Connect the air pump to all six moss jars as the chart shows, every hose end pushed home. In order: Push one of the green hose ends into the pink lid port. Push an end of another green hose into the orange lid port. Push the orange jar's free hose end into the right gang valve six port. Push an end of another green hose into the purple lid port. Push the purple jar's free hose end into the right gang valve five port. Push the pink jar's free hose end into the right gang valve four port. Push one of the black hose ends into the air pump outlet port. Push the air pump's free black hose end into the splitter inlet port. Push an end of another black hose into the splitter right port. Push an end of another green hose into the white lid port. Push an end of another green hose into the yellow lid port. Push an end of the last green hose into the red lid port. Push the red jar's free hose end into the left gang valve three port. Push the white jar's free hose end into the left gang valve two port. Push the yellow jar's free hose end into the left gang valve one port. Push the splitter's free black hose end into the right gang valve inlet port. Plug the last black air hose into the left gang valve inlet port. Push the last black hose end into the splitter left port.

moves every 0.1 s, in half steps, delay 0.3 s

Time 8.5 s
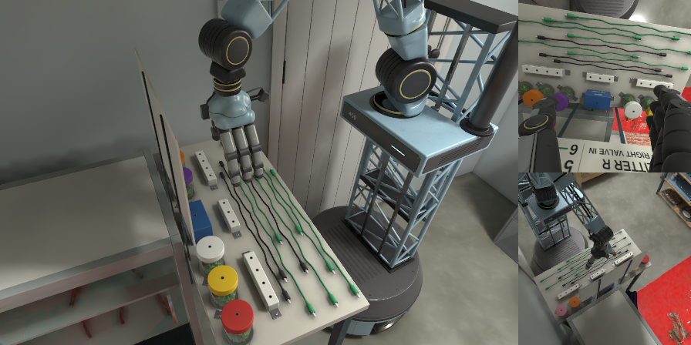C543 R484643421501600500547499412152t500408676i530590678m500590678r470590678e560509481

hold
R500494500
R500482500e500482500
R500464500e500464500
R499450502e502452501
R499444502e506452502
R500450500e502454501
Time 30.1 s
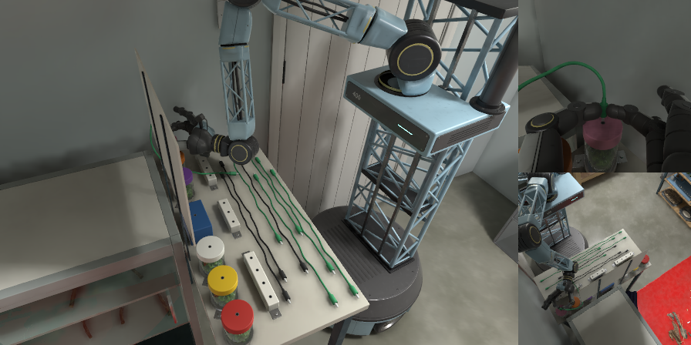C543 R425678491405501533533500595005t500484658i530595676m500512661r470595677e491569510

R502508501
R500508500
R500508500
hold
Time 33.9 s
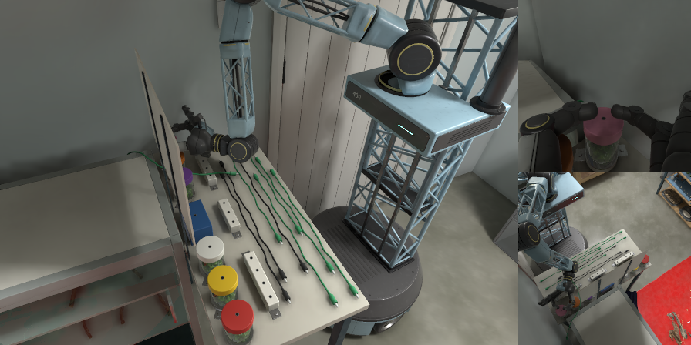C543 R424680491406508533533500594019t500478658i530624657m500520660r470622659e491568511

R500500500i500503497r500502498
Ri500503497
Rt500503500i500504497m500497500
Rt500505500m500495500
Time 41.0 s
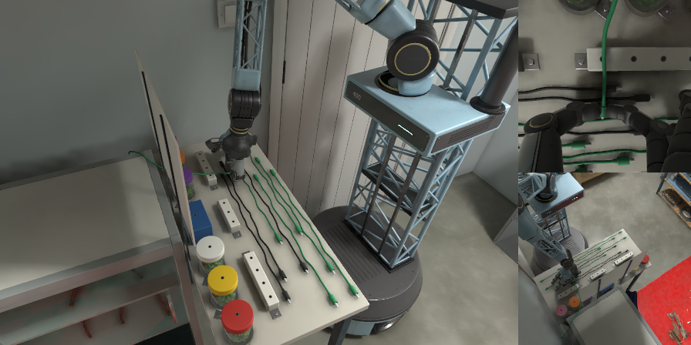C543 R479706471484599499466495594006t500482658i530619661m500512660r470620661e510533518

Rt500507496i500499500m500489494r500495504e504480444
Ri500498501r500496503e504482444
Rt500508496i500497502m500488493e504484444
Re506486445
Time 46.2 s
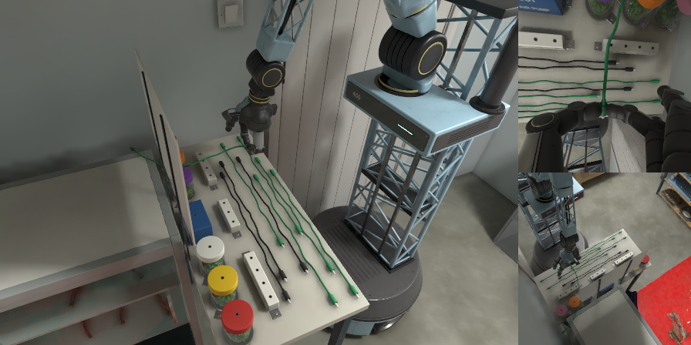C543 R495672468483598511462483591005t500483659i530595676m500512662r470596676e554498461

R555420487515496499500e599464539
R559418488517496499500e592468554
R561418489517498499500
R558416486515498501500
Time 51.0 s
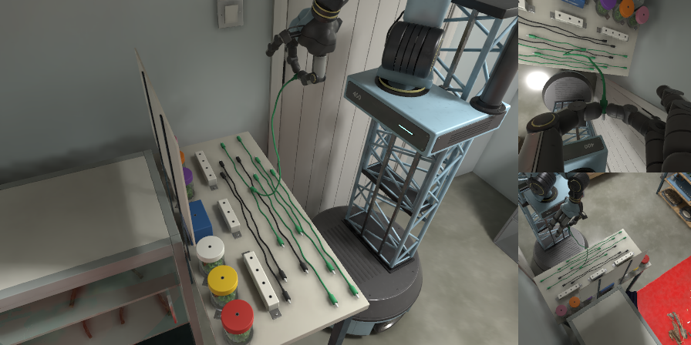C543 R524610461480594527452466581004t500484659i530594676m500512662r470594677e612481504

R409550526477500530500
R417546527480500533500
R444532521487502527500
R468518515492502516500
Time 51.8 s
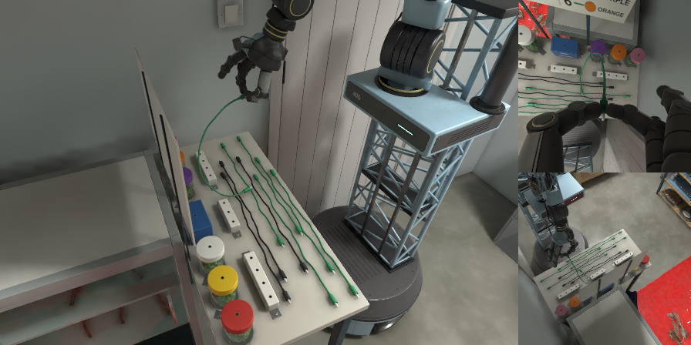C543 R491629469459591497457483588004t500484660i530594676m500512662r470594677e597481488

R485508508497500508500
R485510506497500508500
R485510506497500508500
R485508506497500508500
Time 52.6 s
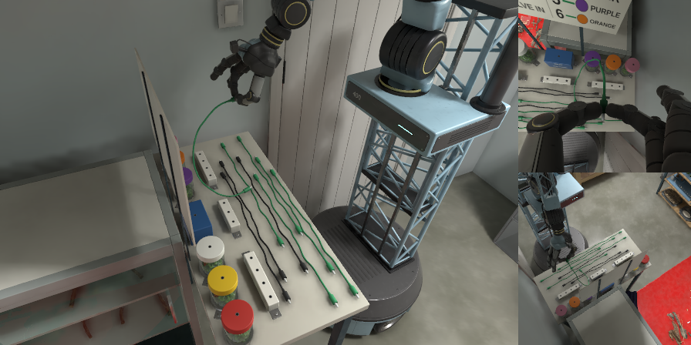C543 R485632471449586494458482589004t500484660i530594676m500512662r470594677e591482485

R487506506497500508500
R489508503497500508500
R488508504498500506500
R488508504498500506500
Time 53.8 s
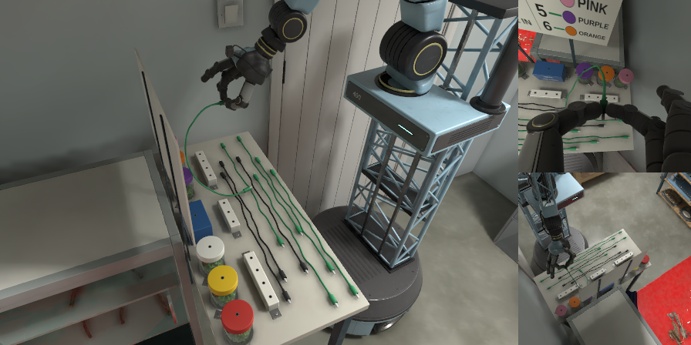C543 R476637473438578491462480590004t500484660i530594676m500512662r470594677e579484484

R434542520489510532500e372558504
R441540520488516530500e380564494
R446538518487520527500e391568480
R451534513487524525500
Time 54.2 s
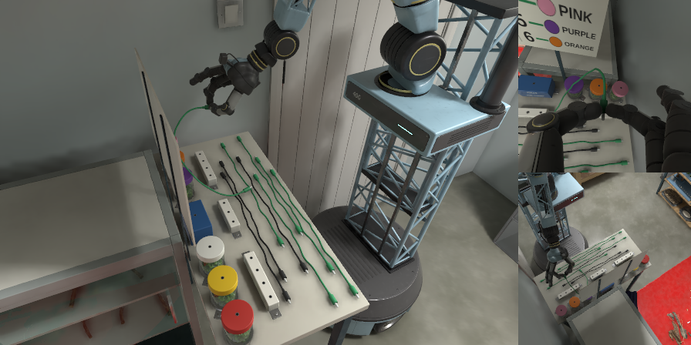C543 R464644477425565487466479592004t500484660i530594676m500512662r470594677e559491484

R456532513488528523500
R459532509488530523500
R459530509490530522500
R461530510492532523500
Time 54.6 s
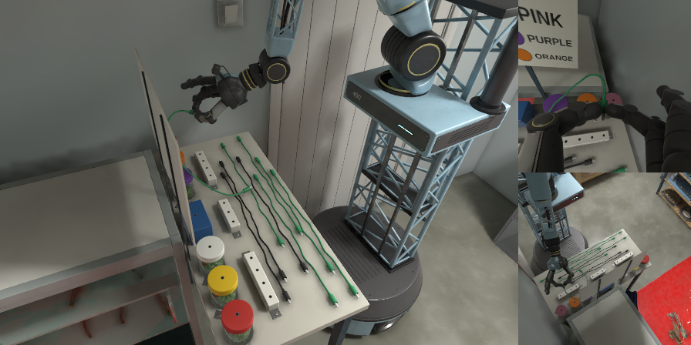C543 R452652481413550493482483597004t500484660i530594676m500512662r470594677e537504482

R461530510492532523500
R461532508494532523500
R459534509495532521500
R456538511497532522500
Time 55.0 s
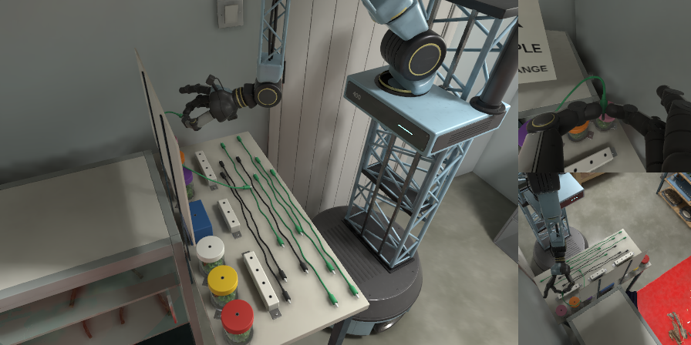C543 R443658484407536509505489599004t500484660i530594676m500512662r470594677e522517475

R453542514497528520500
R453550516499522516500
R458548518500516513500
R467542516499510508500
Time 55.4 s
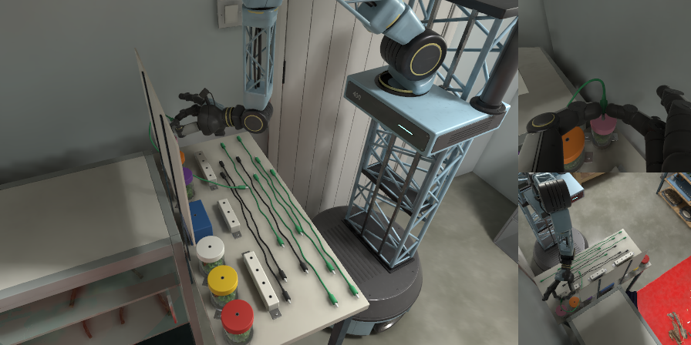C543 R435664486407523528528496596004t500484660i530594676m500512662r470594677e511533467

R475530511499506504500
R487514506
hold
hold
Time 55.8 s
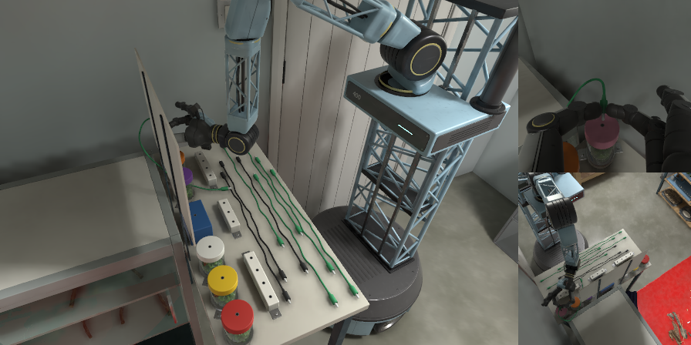C543 R426674490409515539540500592004t500484660i530594676m500512662r470594677e502548465

hold
hold
hold
hold
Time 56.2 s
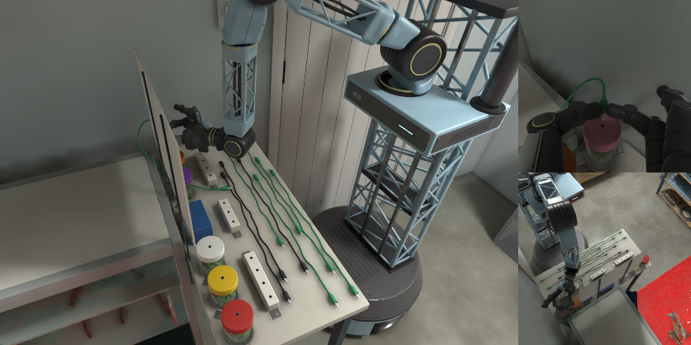C543 R425676491410515541541500591004t500484660i530594676m500512662r470594677e501550465

Rt500518488m500470477
hold
hold
hold
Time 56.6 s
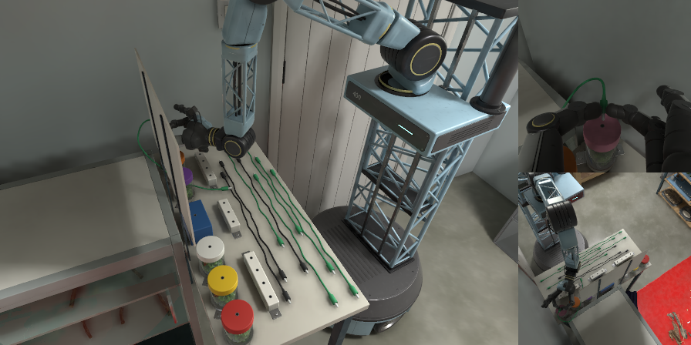C543 R425676491410515540541500591004t500484660i530594676m500512662r470594677e501550465

R503496499
R511478493501502498500
R522456486501502496500
R535432478502504494500
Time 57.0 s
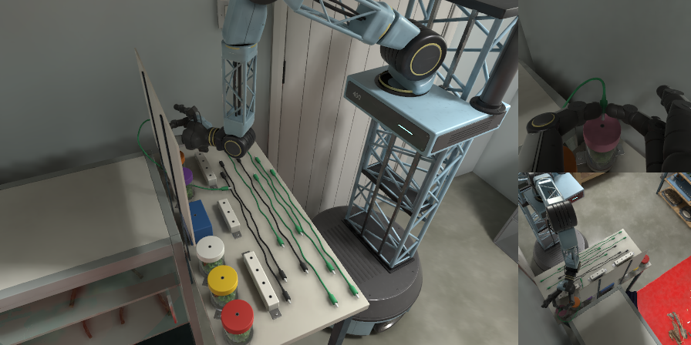C543 R424676491410515540541500591004t500484660i530594676m500512662r470594677e501550465

R546420475501508492500
R558414473502512488500
R567414470504514487500
R574416468505516485500
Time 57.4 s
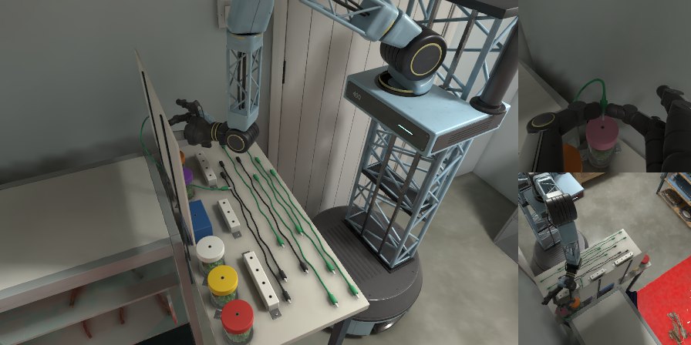C543 R429668488411517542542498591004t500484660i530594676m500512662r470594677e506541464

R578420467506518483500
R580422468506518483500
R579422465504520482500
R578424461499520483500
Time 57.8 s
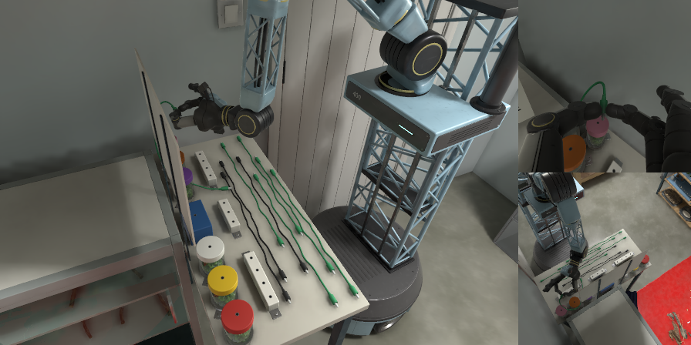C543 R442650482416523549549492587004t500484660i530594676m500512662r470594677e522521462

R577426454493522483500
R575430447489524484500
R573434440484524486500
R571436433479524487500
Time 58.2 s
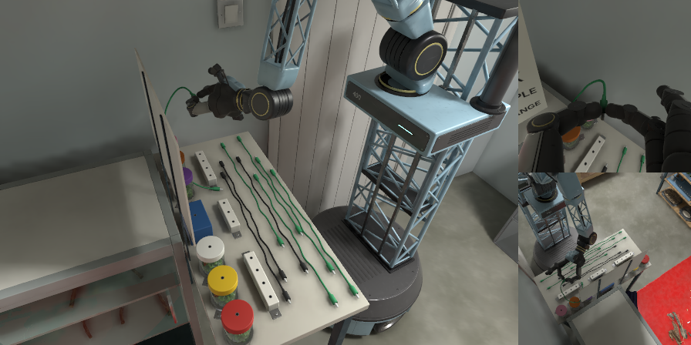C543 R459635475426532559558484580004t500484660i530594676m500511662r470594677e542505462

R572438431475522487500
R570440431472522489500
R568440430472522490500
R568442428472522490500
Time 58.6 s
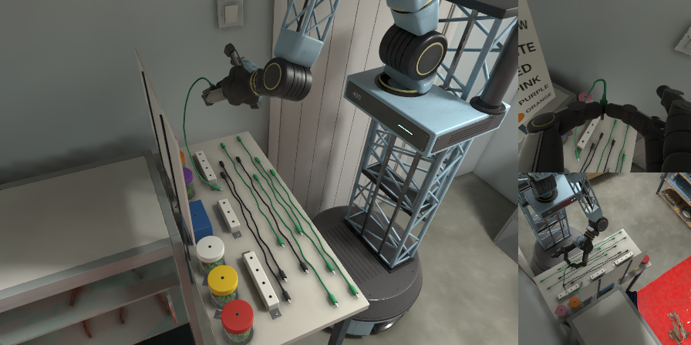C543 R474621463440545565568486572004t500483660i530594676m500511662r470594676e561493466

R570448424473522491500
R567466419473520491500t500520486m500472479
R563488413473518491500
R553520410477516492500
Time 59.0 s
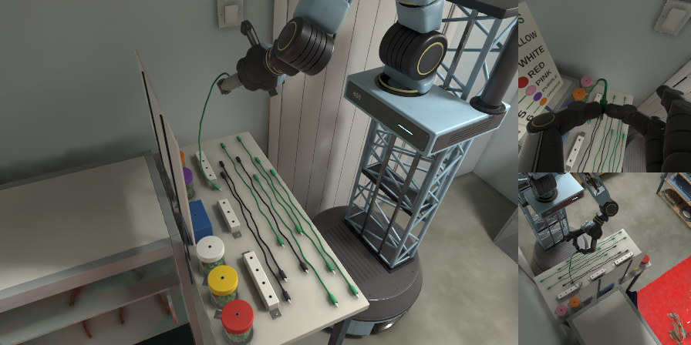C543 R489609449452562563577495564004t500483661i530594676m500511662r470594677e576487471

R544548412482512492500
R535568415486510491500
R530576417486508491500t500521484m500473481
R529580421488508492500
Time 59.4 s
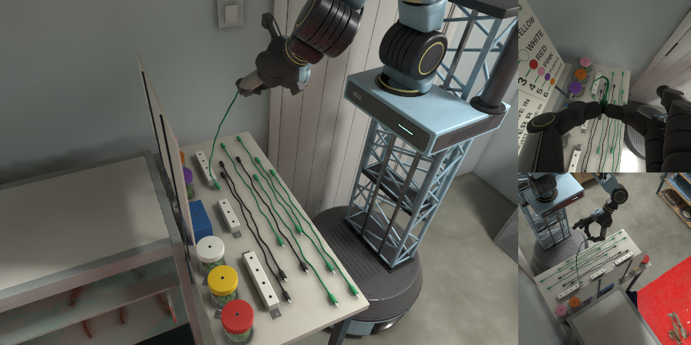C543 R503606432463574556584501554004t500483661i530594676m500510661r470594677e580486471

R527580420487506494500
R527582420487506494500
R528582423487506494500m500474483
R529584427488506492500
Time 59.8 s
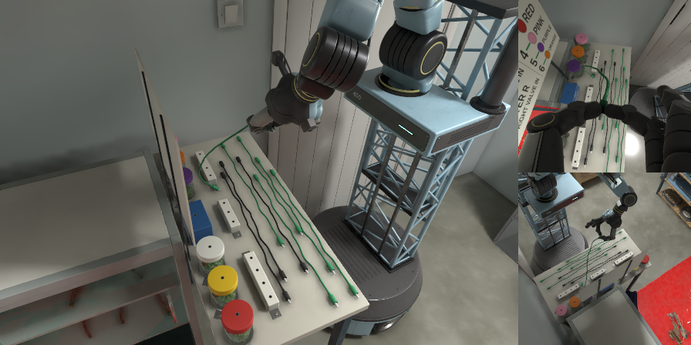C543 R510621414471581551587501549004t500483661i530594676m500510661r470594677e570491460

R526586429487504494500
R525590432487504494500
R523592436488502492500
R522596440490502492500
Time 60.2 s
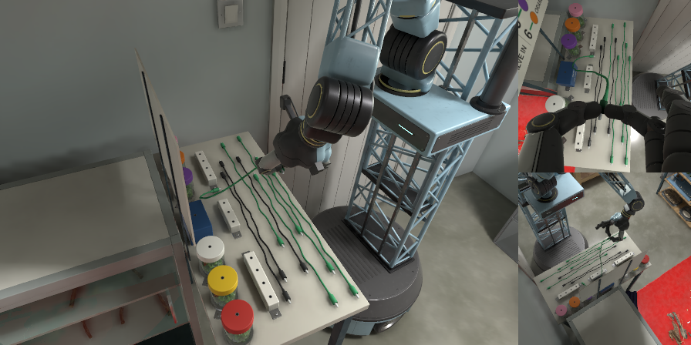C543 R516638398477586546590501544003t500483662i530594676m500509660r470594677e560500447

R522598442490502492500t500521483m500475485
R521600444490502492500
R520600446490502492500
R520600448492502493500
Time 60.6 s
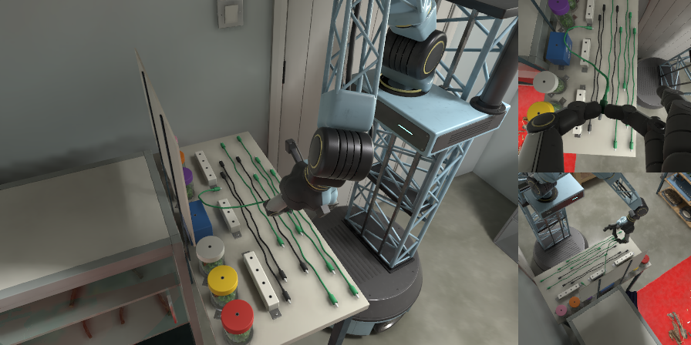C543 R521657385482590541591499542003t500483662i530594676m500509660r470594677e551511435

R520600448491502495500
R519598449491500495500
R517594455491500495500
R514586465493500496500t500521482m500476486
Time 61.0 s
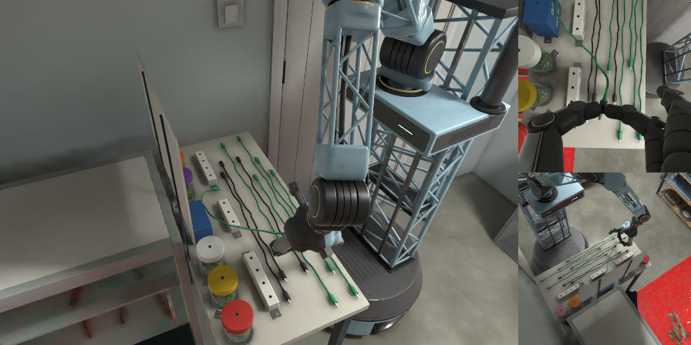C543 R526677373488592537591496540003t500483662i530594676m500509660r470594677e543525423

R512574470
R509560480496500499500
R505546485
R503526492
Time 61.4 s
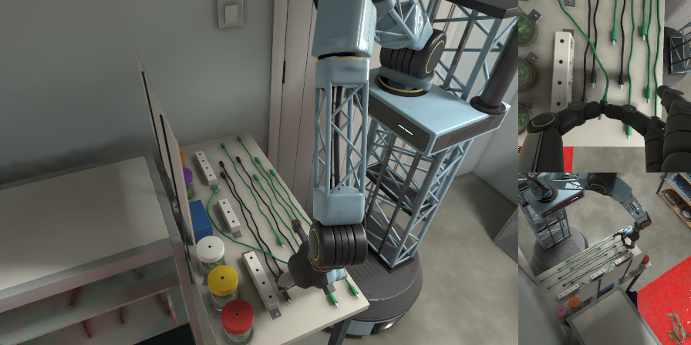C543 R530697364491594533592495540003t500483662i530594676m500509660r470594677e539540413

Rt500520485m500474482
hold
hold
hold
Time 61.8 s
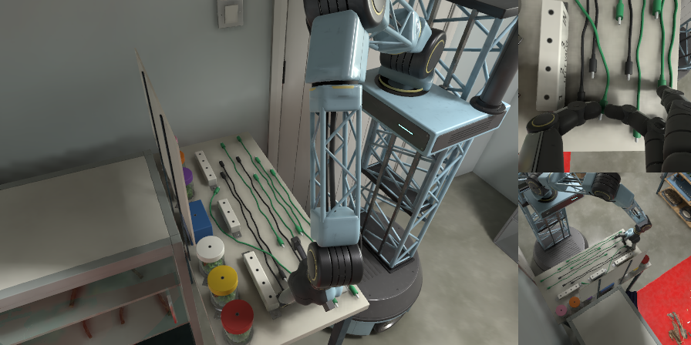C543 R531705361494595532591492540003t500483662i530594676m500510660r470598674e536548409

hold
R504504499t500514490m500483490r500498501
R504500499t500504498m500495498r500499500
R503498499t500499500m500500501r500501500
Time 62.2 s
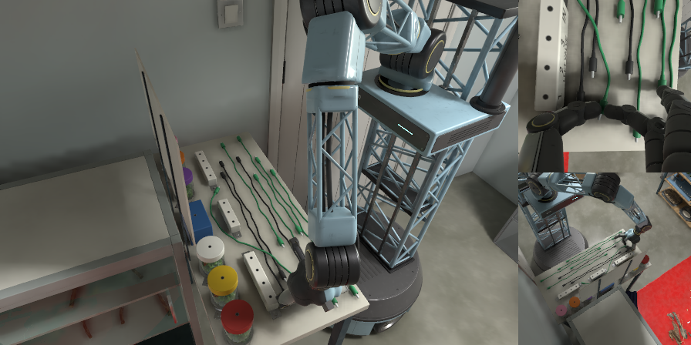C543 R531705360495595532591491541003t500482662i530594676m500509659r470598674e536548410

R502496501496502505500m500501500
R501486503489504501500t500499500
R500476506480504496500t500498500m500502500r500499500
R498468506475502494500t500496499i500506497m500505500r500504498
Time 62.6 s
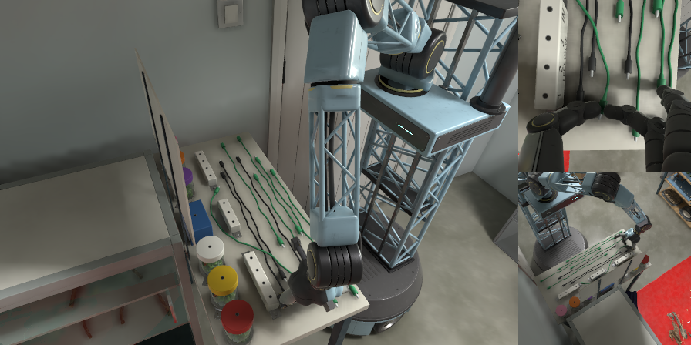C543 R531705360494595531591493541003t500482662i530594676m500509659r470598674e536548409

R498470506475502492500t500496498i500516491m500508501r500515491
R499480502484500492500t500495497i500517491m500511501r500519488
Rt500496497i500516490r500516489
Ri500513491m500506500r500512491
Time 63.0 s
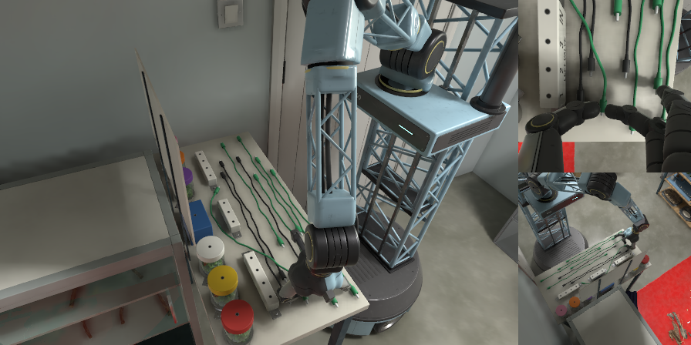C543 R532701361497598520592495540007t500480662i530595676m500511659r470599674e535541416

Ri500512491r500508494
Ri500509493r500505496
Rr500502498
Ri500502498
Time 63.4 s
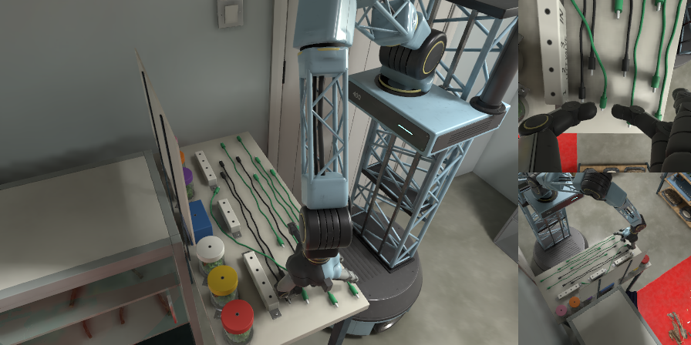C543 R532698360500599513591495540022t500476658i530615664m500521660r470619662e532537422

Rr500503497
Rr500503497
hold
R502500501498496499500
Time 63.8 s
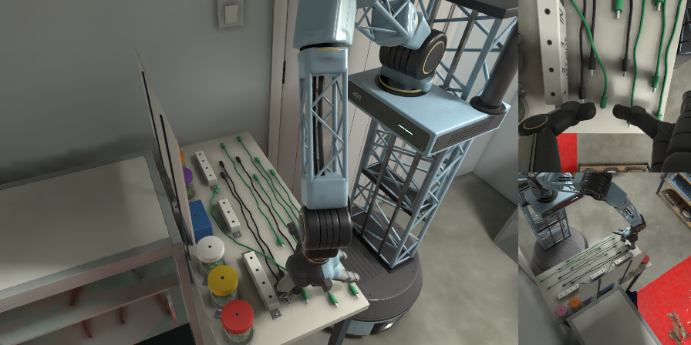C543 R531698361500599513591495540024t500475658i530624658m500523660r470621660e532538422

R502502501496488499500
R502502501495480496500r500503497
R500504500495474496500
R499504502493474496500
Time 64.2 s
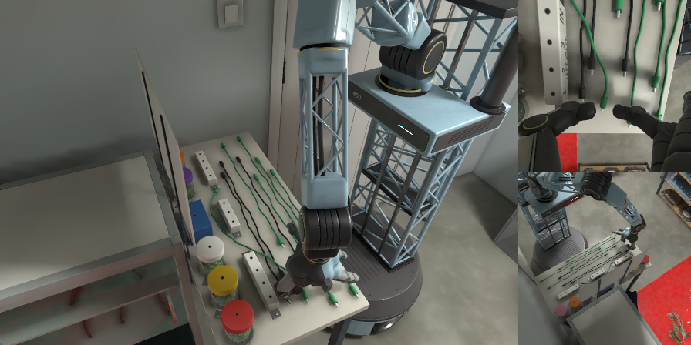C543 R532698361500599513591495541024t500475658i530624657m500523660r470620661e532537422

R504504501493476496500r500503497
R501502503495480496500
R500502500497484497500r500503497
R501502498496490499500r500503497
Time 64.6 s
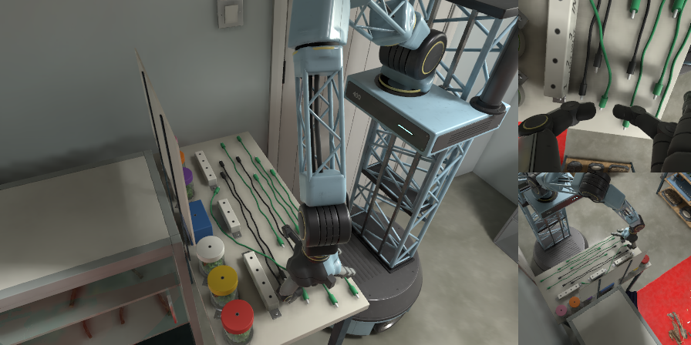C543 R532699360500600509583495556024t500475658i530624657m500523660r470619662e529538425

R500502500498496499500
hold
Rr500506495
hold
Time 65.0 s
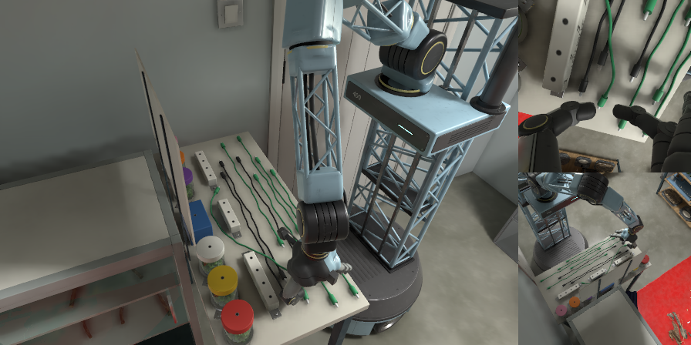C543 R532700360501600506576495565024t500475658i530624657m500523660r470617664e527539427

R499508502
R499524502r500505496
R499532502r500505496e502518482
R500528500r500505496
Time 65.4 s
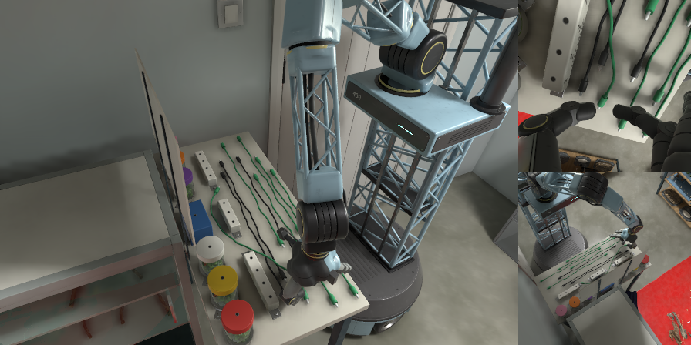C543 R532700360502600506575495566024t500475658i530624657m500523660r470617663e526539427

R502518501r500504496
R501512503
R500506500r500503497
hold
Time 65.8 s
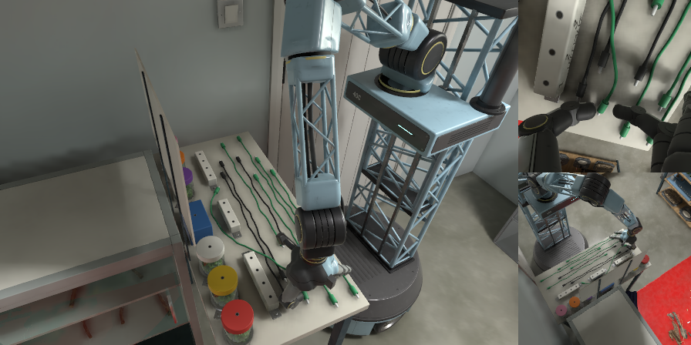C543 R532705361502600506575495565024t500475658i530624657m500523660r470622659e526542424

hold
Rr500504496
Rt500501500m500499500r500502498
Rt500504500m500496500
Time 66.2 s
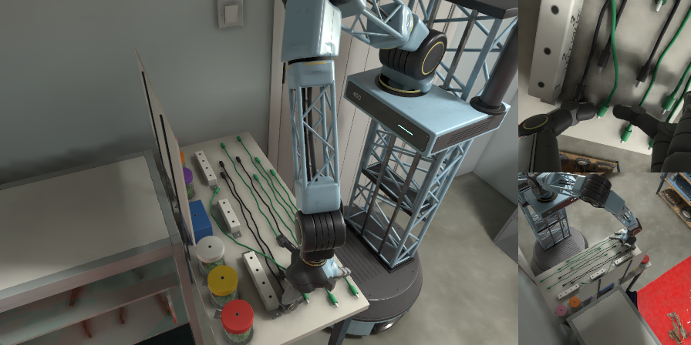C543 R532707361502600506575495565024t500475658i530624657m500523660r470622659e526543423

Rt500505500m500495500
Rm500495500r500503497
Rt500504500m500495500
Rt500503500m500495500
Rt500503500m500495500
Rt500504500m500495500
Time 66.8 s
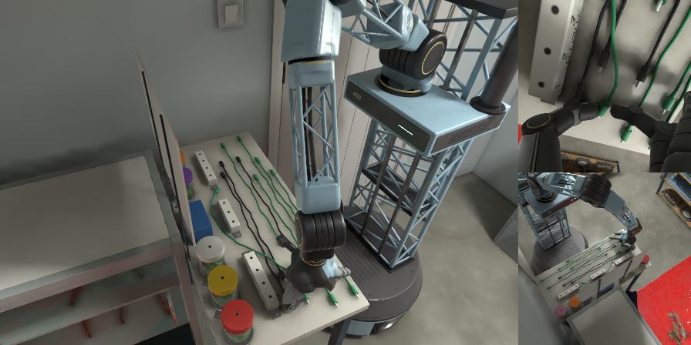C543 R532707361502600506575495565016t500479658i530624657m500518660r470621660e526543423

Rt500500499m500499499
Rt500506495i500496504m500490493r500502498
Rt500512492i500493506m500481487r500498501
Rt500515490i500493506m500477484r500495504
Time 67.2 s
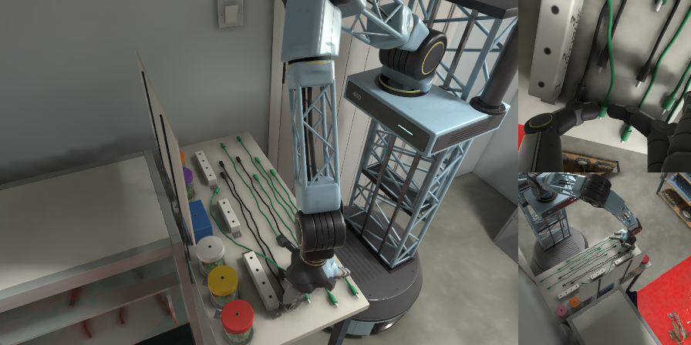C543 R532707361502600506575495565008t500481659i530624657m500513660r470620661e526543423

Ri500492506m500477485r500494505
Rt500516491i500492506m500476485r500495503
Ri500492506m500475484r500496503
Rt500517490i500492505r500496503
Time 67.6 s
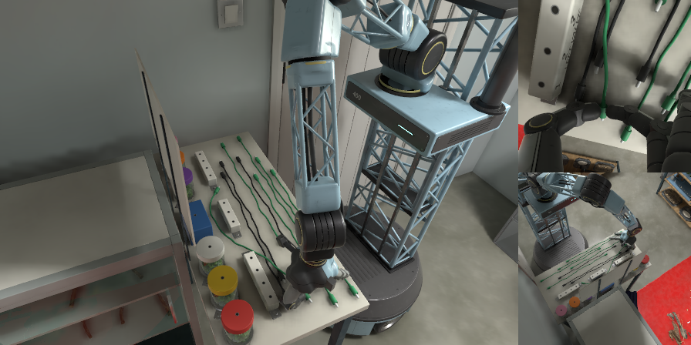C543 R532707361502600506575495565006t500482657i530619662m500512658r470615665e526543423

Ri500492505m500474483r500494504
Ri500492505r500497502
Rt500518489i500492505
hold
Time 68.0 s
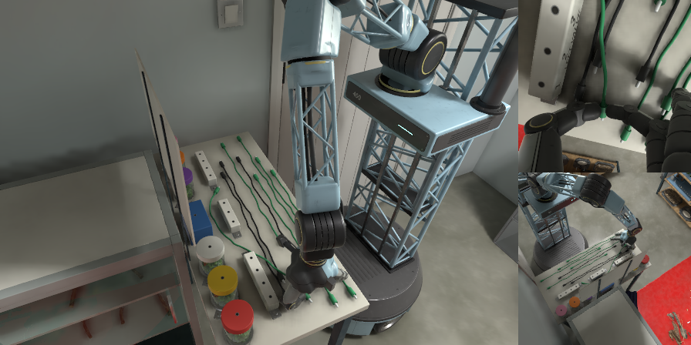C543 R532707361502600506575495565005t500483658i530612667m500511660r470611668e526543424

Ri500492504m500473482r500498501
hold
hold
Ri500492505m500472481r500496502
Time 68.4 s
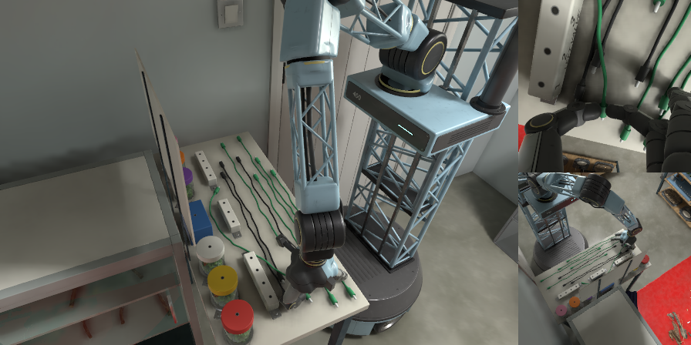C543 R532706361502600507575494565005t500483658i530608670m500512660r470609670e526543424

R500502500t500519488i500492504r500495503
R500486506497498501500
R500462513497496501500m500472480r500495503
R501436528498490499500i500493504
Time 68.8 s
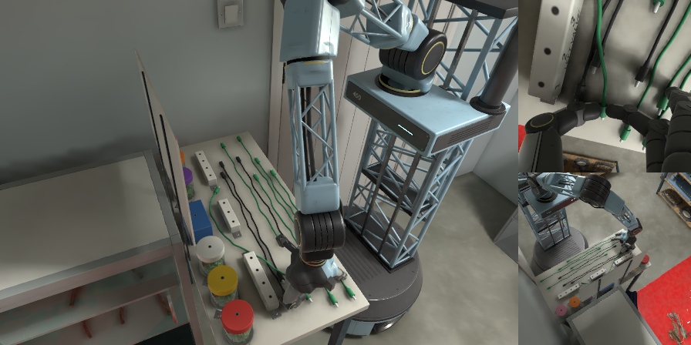C543 R532706361502600507575494565005t500483659i530605671m500511661r470607670e526543424

R502418543499484496500
R503410560501478492500
R506408571501474490500
R506410582504470489500
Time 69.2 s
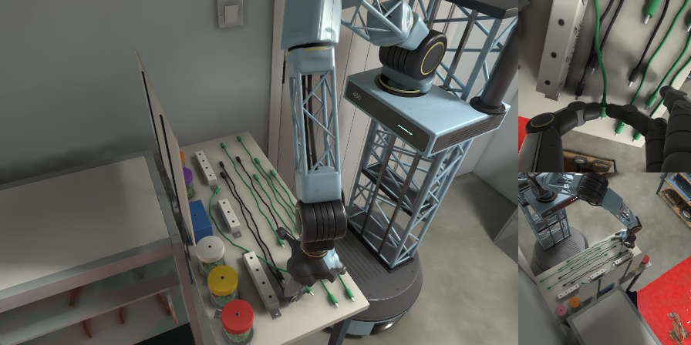C543 R532699363502600506573494568005t500483659i530598675m500511661r470602674e526537429

R507412587506468487500
R507414587506468487500
R507414587506466487500
R508416589508466488500
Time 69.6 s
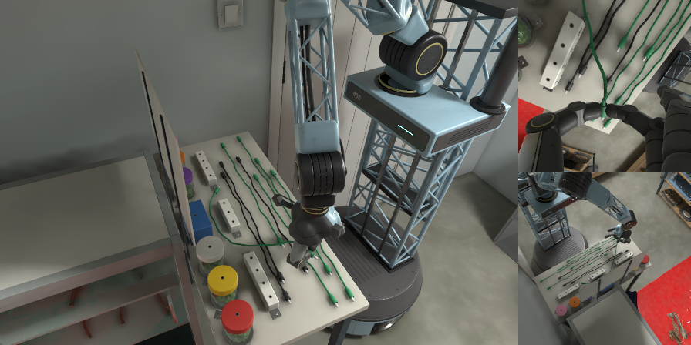C543 R533680377506600507559491580005t500483659i530595677m500511661r470601674e526524448

R508416589508468488500
R507416587510468489500
R507414587510466489500
R507414587510466489500
